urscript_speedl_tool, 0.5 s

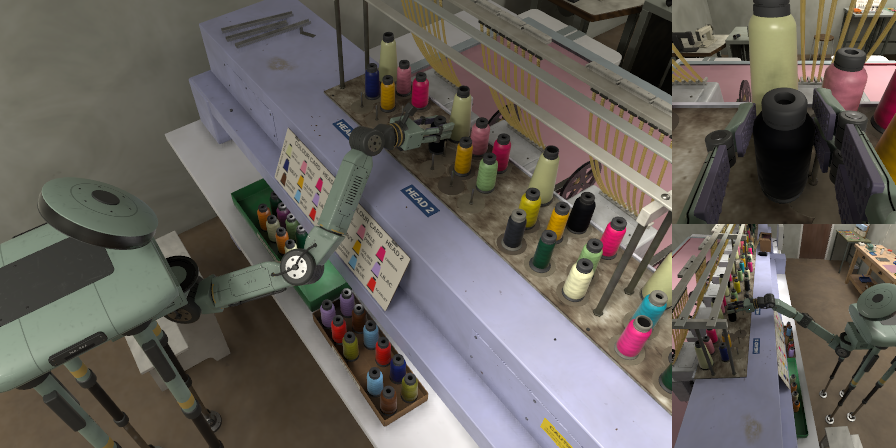R 216 1014 1233, 82 26 50, 52 0 -85, 47. Base. Camera 1561, -5 75 66, 100 7 0

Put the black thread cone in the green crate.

speedl(in_tool([0.053, 0.000, -0.014, 0.00, 0.00, 0.00]), a=5)
rq_move(213)
set_base([0.000, 0.000, 0.000])
